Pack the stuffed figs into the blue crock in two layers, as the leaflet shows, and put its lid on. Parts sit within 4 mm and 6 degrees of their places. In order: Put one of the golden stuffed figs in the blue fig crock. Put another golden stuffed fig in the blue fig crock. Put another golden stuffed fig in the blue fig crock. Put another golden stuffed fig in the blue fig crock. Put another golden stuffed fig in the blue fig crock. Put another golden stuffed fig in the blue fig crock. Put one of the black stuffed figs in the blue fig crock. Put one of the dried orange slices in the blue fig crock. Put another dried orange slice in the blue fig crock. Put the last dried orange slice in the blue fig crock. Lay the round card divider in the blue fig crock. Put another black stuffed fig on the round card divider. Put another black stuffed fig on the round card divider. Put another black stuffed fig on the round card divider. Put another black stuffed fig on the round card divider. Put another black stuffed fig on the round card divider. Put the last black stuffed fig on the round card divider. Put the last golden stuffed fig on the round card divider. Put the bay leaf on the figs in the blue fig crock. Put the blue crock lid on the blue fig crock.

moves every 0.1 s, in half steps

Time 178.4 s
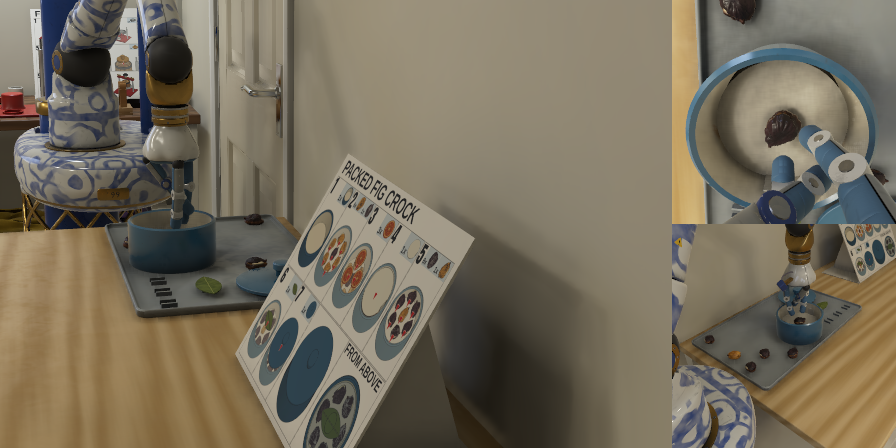C515 R436620694500600500600500491030t500530633i515513655m483509655e411511755

Rt500505496m502499500
hold
R504508498e510508497
R509524494501502498500e517518490
R508530493e512518487
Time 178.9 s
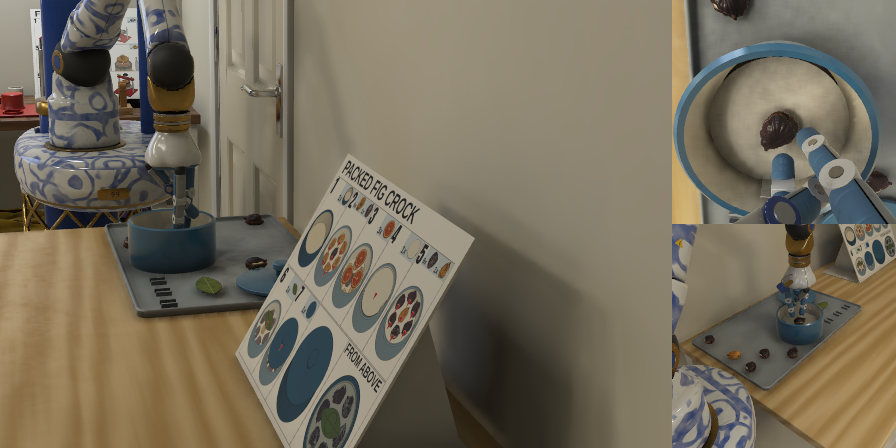C515 R437624693500600500599500490030t500534630i513513656m485508655e413512754

R496522499500502500500
R484510505500498500500
R480502507500492500500
R477500508500490500500
R474500508500492500500
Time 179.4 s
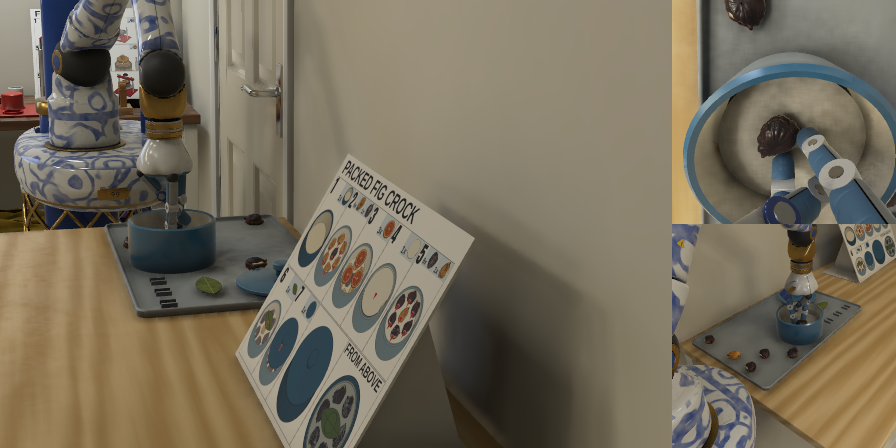C515 R433626694500600500600500494030t500534630i512513656m485508655e412512753

R474498508
R478498506500498500500
R485500504
R492500501
hold
